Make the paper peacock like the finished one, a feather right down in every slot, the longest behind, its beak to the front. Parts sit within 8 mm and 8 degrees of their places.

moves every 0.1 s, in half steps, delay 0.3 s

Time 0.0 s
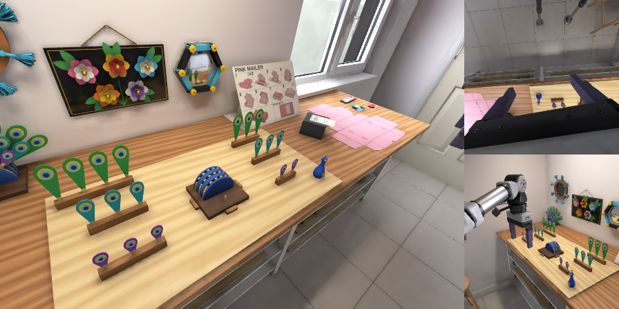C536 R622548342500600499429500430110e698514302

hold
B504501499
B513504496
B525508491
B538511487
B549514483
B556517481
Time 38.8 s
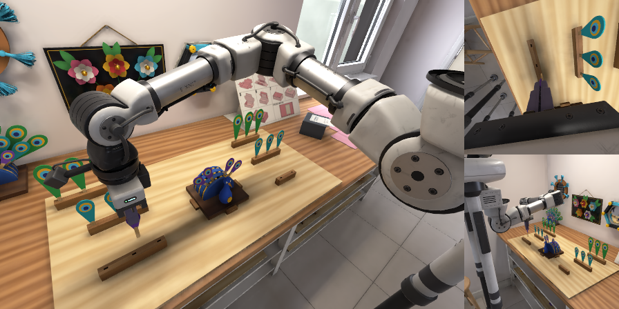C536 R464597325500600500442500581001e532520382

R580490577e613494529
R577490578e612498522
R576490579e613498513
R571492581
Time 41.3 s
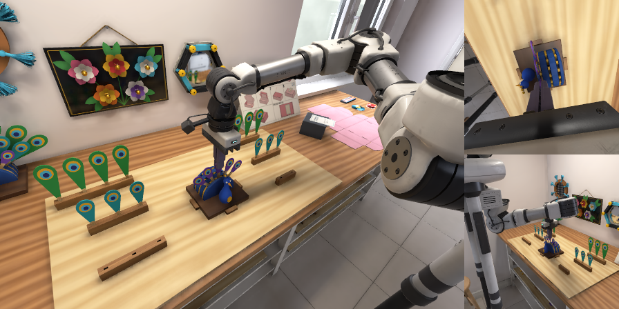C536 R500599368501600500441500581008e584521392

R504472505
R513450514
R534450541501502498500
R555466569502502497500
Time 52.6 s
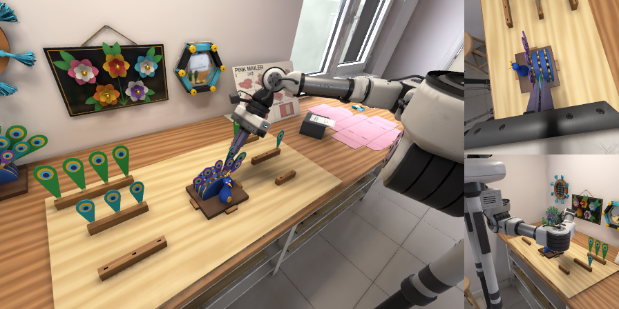C536 R510596381459587471441500581001e622543381

R498504499500500500519
hold
hold
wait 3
R503496502
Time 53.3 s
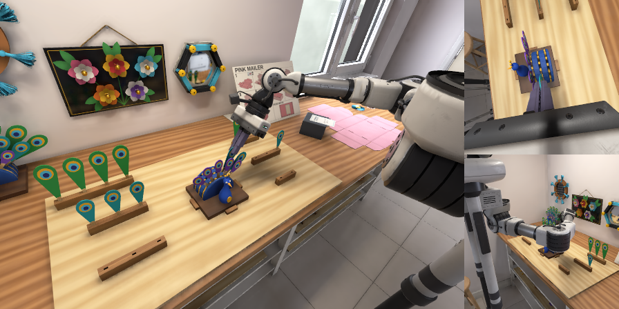C536 R510596381459587471441500581014e622544381

R517476515501500498500
R536458530503500495500
R559464553507500488500
R578484573514500480500
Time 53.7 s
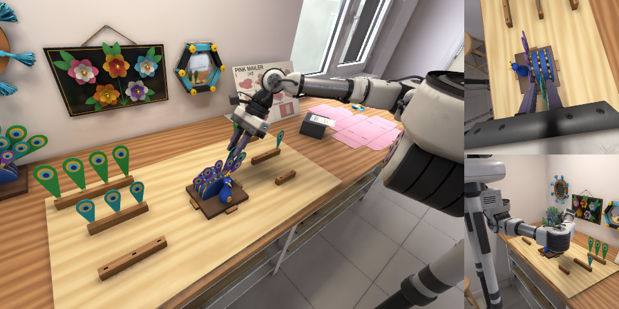C536 R512593383460587471441500581020e622543380

R586498583516500477500
R587504585516500477500
R587510585516500477500
R587514585519500476500
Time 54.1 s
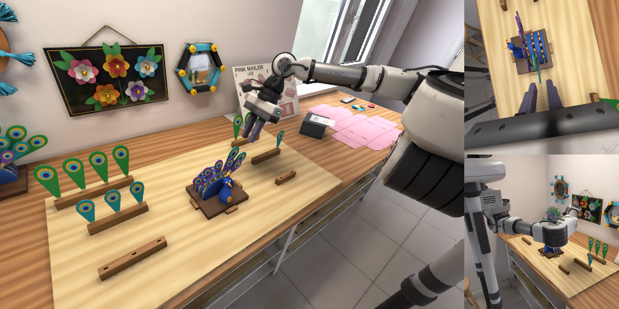C536 R528590398472594480441500581020e627534377

R585520584519500476500
R585526584516500477500
R579532579515500479500
R568538570514500480500
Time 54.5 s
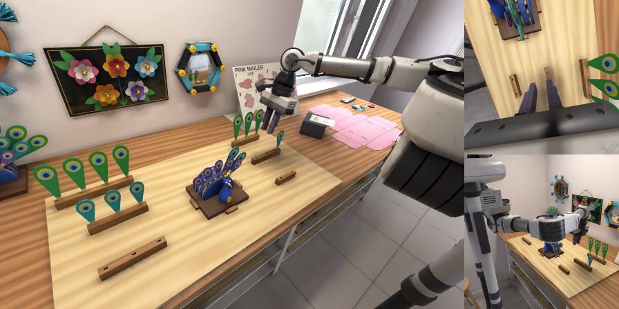C536 R546593416488599492441500581020e629529375

R544548544510500487500
R518552520
R504536505
R500514500
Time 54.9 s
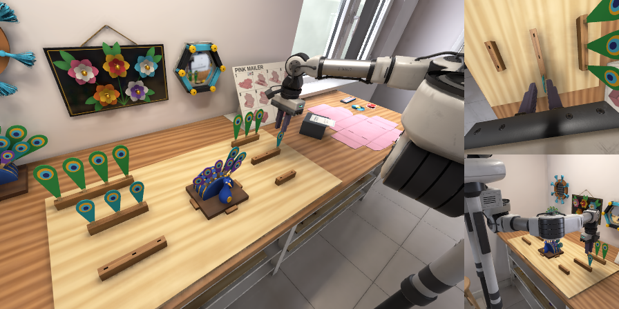C536 R558602428500600499441500581020e629528375

hold
hold
hold
R500500500501500498480
